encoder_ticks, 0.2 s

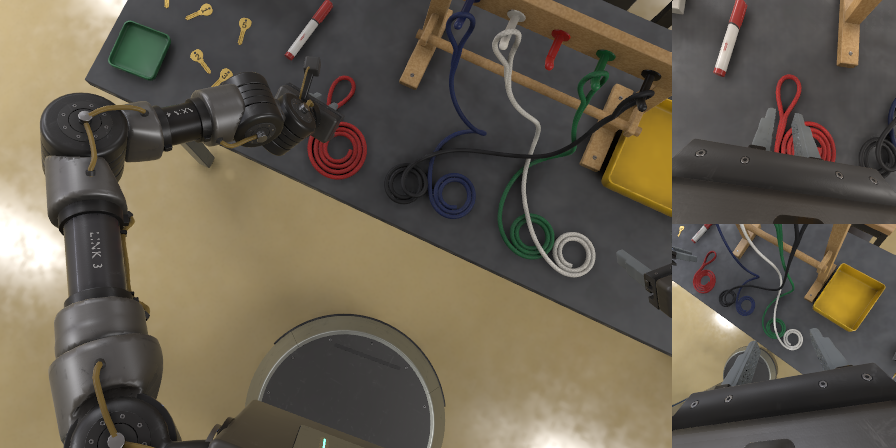R joints 103 59 -107 128 -54 -12 -65, 499 -266 1163, 39 33 -86, 65 -76 0, 70. L joints 68 39 -103 89 -34 -32 -67, 610 263 921, 49 -11 -86, -21 -98 0, 24. Torso joints 915. Camera 276 108 2081, 12 5 -99, 34 -94 -1
3224,2721,833,3506,1435,1912,1311,70,2823,2497,879,3060,1663,1689,1289,24,915

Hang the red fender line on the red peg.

3224,2722,833,3506,1436,1912,1310,70,2806,2486,875,3034,1691,1694,1269,24,915
